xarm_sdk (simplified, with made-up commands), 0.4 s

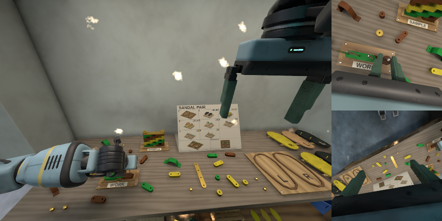R 412 -129 451, 0 0 -100, 0 100 0, 110. L 515 245 98, 54 12 -83, 23 -97 1, 20. Base. Camera 194 15 548, 89 15 -43, 16 -99 0
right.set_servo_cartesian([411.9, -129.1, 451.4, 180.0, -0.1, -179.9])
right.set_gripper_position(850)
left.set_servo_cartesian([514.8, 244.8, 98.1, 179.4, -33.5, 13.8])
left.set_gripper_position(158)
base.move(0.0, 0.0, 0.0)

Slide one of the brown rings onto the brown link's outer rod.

right.set_servo_cartesian([412.0, -129.1, 451.3, 180.0, -0.1, -179.9])
left.set_servo_cartesian([514.1, 245.1, 52.3, 179.4, -33.1, 13.8])
left.set_gripper_position(3)
base.move(0.0, -0.2, 0.0)
